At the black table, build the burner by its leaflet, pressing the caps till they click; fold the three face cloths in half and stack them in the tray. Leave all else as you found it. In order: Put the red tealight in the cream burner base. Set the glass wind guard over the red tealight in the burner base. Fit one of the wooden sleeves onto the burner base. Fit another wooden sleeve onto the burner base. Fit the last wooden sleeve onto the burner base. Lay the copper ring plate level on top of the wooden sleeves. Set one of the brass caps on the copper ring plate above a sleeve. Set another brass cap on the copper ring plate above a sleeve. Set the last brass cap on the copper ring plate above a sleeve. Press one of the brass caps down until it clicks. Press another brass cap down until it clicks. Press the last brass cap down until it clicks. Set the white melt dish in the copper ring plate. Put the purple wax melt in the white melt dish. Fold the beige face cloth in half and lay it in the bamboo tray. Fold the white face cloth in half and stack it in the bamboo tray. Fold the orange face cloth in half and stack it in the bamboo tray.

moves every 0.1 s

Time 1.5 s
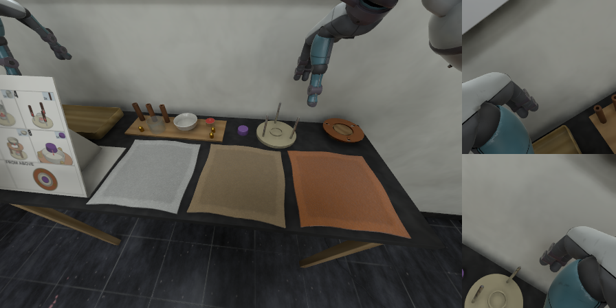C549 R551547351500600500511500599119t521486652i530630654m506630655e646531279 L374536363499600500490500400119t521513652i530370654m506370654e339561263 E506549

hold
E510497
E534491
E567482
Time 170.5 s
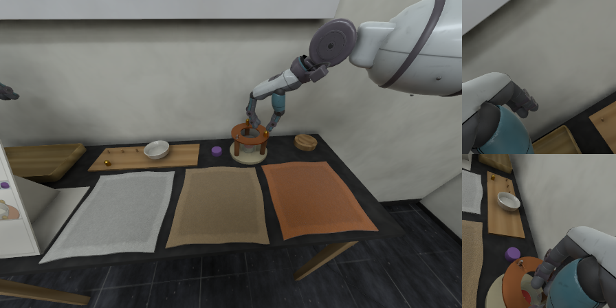C542 R525567360500600500413500550025t522535654i530580655m505581654e645513290 L352539336499600500509500400119t521513652i530370654m506370654e335564231 E495542

R455499495e473487525
R454500494e471487525
R455500494e470487524
R455502495e469489524
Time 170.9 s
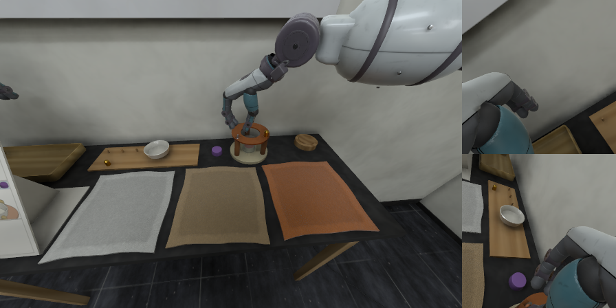C542 R506566358500600500413500550025t522535654i530580655m505581654e632508301 L352539336499600500509500400119t521513652i530370654m506370654e336564231 E495542

R455505496e466490524
R455507495
R455507495
R455507496e463493521
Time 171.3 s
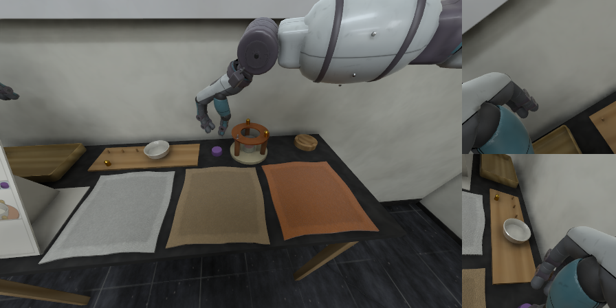C542 R486569356500600500413500550025t522535654i530580655m505581654e617505311 L352539336499600500509500400119t521513652i530370654m506370654e336564231 E495542

R456508496
R455507495
R455507496e459497518
R455507496e459496516
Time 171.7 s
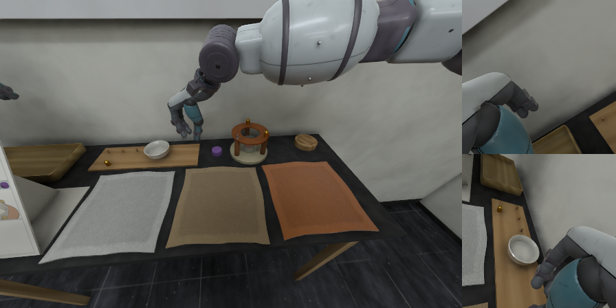C542 R466572354500600500413500550025t522535654i530580655m505581654e600502319 L352539336499600500509500400119t521513652i530370654m506370654e336564231 E495542

R456507496e460497514
R456507495e458499513
R455508495e458501512
R455508495e457503511
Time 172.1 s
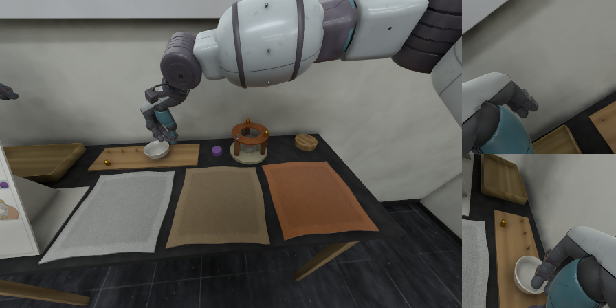C542 R449575353500600500413500550025t522535654i530580655m505581654e581501325 L352539336499600500509500400119t521513652i530370654m506370654e336564231 E495542

R455507496e457503509
R455507496e455502507
R455507496e456502505
R456507496e457505504
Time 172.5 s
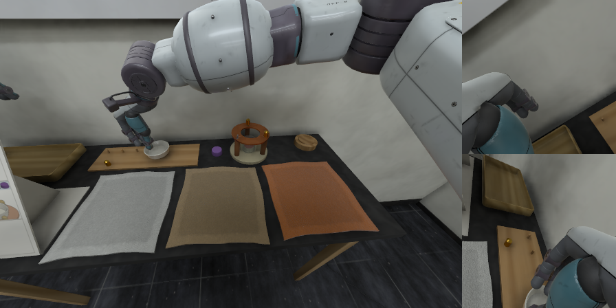C542 R427579351500600500413500550025t522535654i530580655m505581654e562503328 L352539336499600500509500400119t521513652i530370654m506370654e336564231 E495542

R456508495500500500500e456508503
R455508496e456505500
R455508496e456505498
R457509496e458510498
